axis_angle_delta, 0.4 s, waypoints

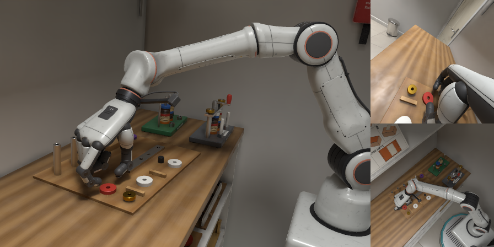R 598 388 892, 0 0 -100, 18 98 0, 25, tips 24 34 155, 24 99 156, 9 62 105, -14 57 94, -30 56 85. Base. Camera 168 930 1276, 39 -87 -31, -90 -43 9

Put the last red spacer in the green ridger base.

position: 0.0 -0.1 -2.9; thumb: 0.0 0.0 0.0; index: 0.0 0.0 0.0; middle: 0.0 0.0 0.0; ring: 0.0 0.0 0.0; little: 0.0 0.0 0.0
base: 0.0 0.0 0.0
